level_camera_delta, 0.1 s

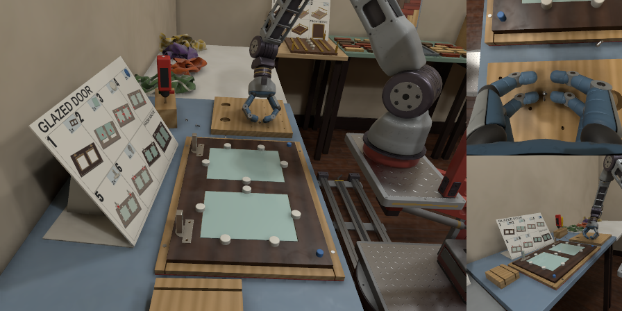R 120 504 1035, 0 83 -56, -100 0 0, 18, tips 18 -17 131, 18 17 131, -18 17 131, -18 -17 131. Base. Camera 1356, 3 53 85, 100 -5 0

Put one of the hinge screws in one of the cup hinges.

R500501499513502500501t500500500i500500500m500500500r500500500 B500500500
